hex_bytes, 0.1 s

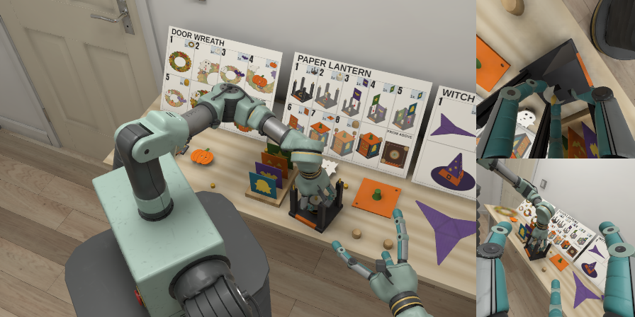R 207 1001 644, -21 7 98, 98 8 20, 142, tips 0 -82 147, 71 41 147, -71 41 147. L 120 1261 954, 12 99 9, -62 15 -77, 32, tips 0 24 146, 21 -12 146, -21 -12 146. Base. Camera 1312, -6 74 67, 100 8 0

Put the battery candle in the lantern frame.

800800800800800800000800800800800800800800800800805805827800800800E18800800800800800800800800800800800800
